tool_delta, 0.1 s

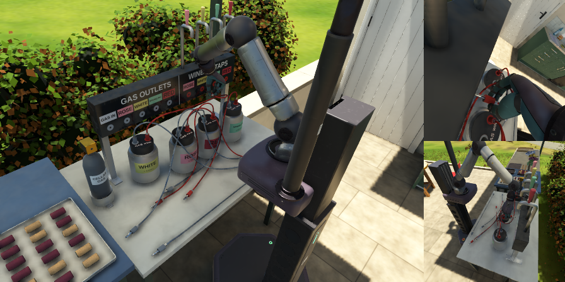R 36 688 1248, -15 99 -6, 80 16 58, 10, tips 14 34 124, 24 59 126, 6 59 125, -10 43 56, -22 42 51. Base. Camera 993, 3 62 78, 100 -5 0

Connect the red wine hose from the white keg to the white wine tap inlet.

R513498501500500501490t504527489i497485494m499488494r500500500l500500500 B500500500
